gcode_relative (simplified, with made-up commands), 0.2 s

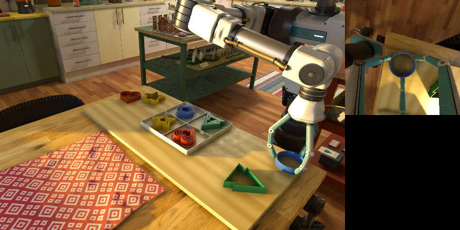R 334 158 34, 0 0 -100, 99 -15 0, 77, tips 0 -44 200, 39 22 200, -39 23 200. Base. Camera 946 400 503, -52 -70 -50, -80 59 1

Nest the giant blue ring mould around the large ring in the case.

G91 G1 X-0.5 Y-0.5 Z7.3 A0.0 B0.0 C0.0 S62.2
M100 (thumb) 0.0 0.0 -0.9
M100 (index) -2.2 -1.0 -0.9
M100 (middle) 2.1 -1.2 -0.9
